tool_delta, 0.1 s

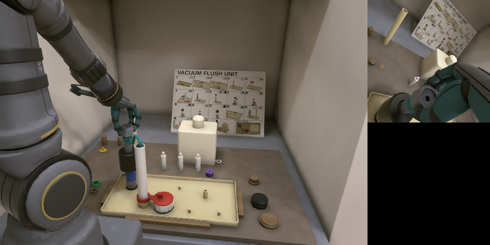R -164 319 685, -1 100 -1, 58 2 81, 30, tips 12 18 104, 19 61 105, 3 61 105. Base. Camera 541, 0 40 92, 100 0 0

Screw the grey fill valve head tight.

R500503499498501575485t503517496i499490498m500494499
